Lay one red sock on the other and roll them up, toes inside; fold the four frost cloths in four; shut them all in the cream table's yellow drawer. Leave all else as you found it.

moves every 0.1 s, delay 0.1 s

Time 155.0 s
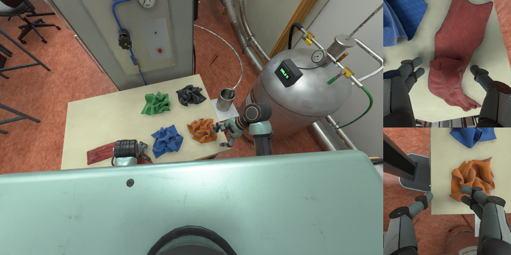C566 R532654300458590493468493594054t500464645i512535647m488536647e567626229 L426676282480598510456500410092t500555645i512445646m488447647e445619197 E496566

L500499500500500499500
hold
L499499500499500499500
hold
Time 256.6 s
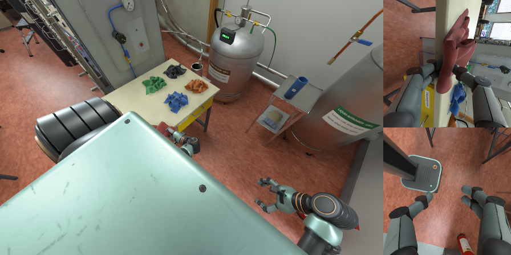C560 R571656254465590524543493590054t500464645i512535647m488536647e547628180 L460688345431544557466410528010t500514646i512491647m488485647e454628257 E540560

Lt500493499i500507499m500506500
L499499500i500509499m500506500
L499499500t500497498i500509498m500507499
Lm500508499
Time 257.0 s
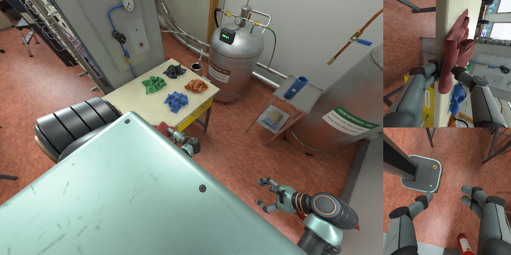C560 R571656254464590524543493590054t500464645i512535647m488536647e547628180 L460688345431544557466410528006t500513647i512491649m488489648e453628257 E540560

Li500506497m500509498
hold
Lm500509498
Lt500491497i500508497m500508497
Lt500482492i500515493m500515493
Lt500474486i500521489m500521489
Lt500472484i500523488m500522488
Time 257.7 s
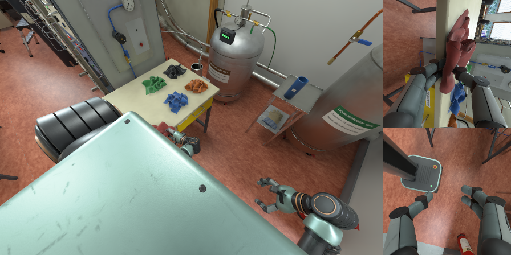C560 R571656254464590524543493590054t500464645i512535647m488536647e547628180 L460688344431544557466410529004t500514647i512494648m488492648e454628257 E540560

hold
Lm500520490
hold
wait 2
L501496498496498494500
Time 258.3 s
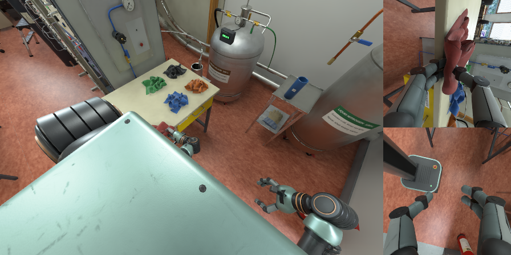C560 R571656254465590524543493590054t500464645i512535647m488536647e547628180 L460688345431544557466410528003t500514647i512494648m488494647e453628257 E540560

L502492497491496488500
L501492499489495485500
L498494501489496487500
L498496502493497491500
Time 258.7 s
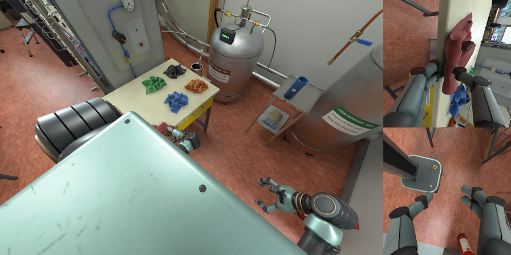C560 R571656254464590524543493590054t500464645i512535647m488536647e547628180 L461686344435558549454418535002t500513647i512494648m488494647e450628257 E540560

Lt500473485
hold
hold
hold
